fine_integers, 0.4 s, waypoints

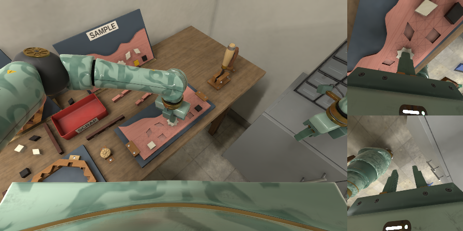R 301 -431 113, -1 0 -100, 30 -95 -1, 38. L 397 4 45, 1 0 -100, -45 -89 -1, 0. Base. Head 0 60. Camera 102 1 586, 50 0 -87, 0 -100 0
30054,-43110,11346,-31007,-4804,189,3810,39673,438,4493,-30530,7229,-154,0,0,0,0,3,10513

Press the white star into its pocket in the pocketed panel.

30248,-43167,11283,-30999,-4803,217,3870,38981,2409,6938,-30745,6364,-129,1500,5,-9,-3,1,10511
